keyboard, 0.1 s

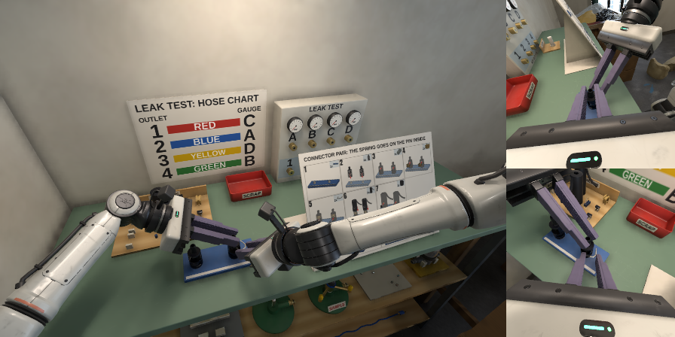R -19 509 378, -49 73 49, 71 1 70, 24. L -52 474 391, 85 51 14, 16 0 -99, 18. Base. Camera 557, 0 56 83, 100 0 0

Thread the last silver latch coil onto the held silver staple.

R> d1 f1 s4 e2 x6
